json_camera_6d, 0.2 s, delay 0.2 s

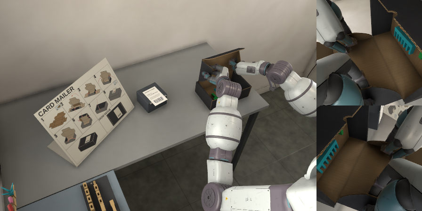R 418 -226 1438, -8 -46 88, -100 7 -6, 0, tips 22 52 150, 28 69 154, 6 69 153. L 241 -165 1385, -66 -26 71, -71 53 -46, 0, tips 22 -52 150, 29 -70 153, 6 -69 152. Base. Camera 1081, 0 -66 -75
{"right": {"position": [0.418, -0.226, 1.438], "rotation": [0.036, 0.883, 0.468, -0.996, 0.070, -0.055], "gripper": 0.000, "thumb": [0.022, 0.052, 0.150], "index": [0.028, 0.069, 0.154], "middle": [0.006, 0.069, 0.153]}, "left": {"position": [0.241, -0.165, 1.385], "rotation": [0.258, 0.808, 0.530, -0.710, 0.530, -0.464], "gripper": 0.000, "thumb": [0.022, -0.052, 0.150], "index": [0.029, -0.070, 0.153], "middle": [0.006, -0.069, 0.152]}, "base": [0.000, 0.000, 0.000]}

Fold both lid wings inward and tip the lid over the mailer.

{"right": {"position": [0.422, -0.201, 1.432], "rotation": [0.000, 0.840, 0.542, -0.996, 0.051, -0.079], "gripper": 0.000, "thumb": [0.026, 0.074, 0.141], "index": [0.029, 0.050, 0.145], "middle": [0.007, 0.063, 0.150]}, "left": {"position": [0.248, -0.140, 1.381], "rotation": [0.213, 0.765, 0.607, -0.710, 0.548, -0.442], "gripper": 0.000, "thumb": [0.025, -0.075, 0.141], "index": [0.029, -0.055, 0.146], "middle": [0.006, -0.066, 0.150]}, "base": [0.000, 0.000, 0.000]}
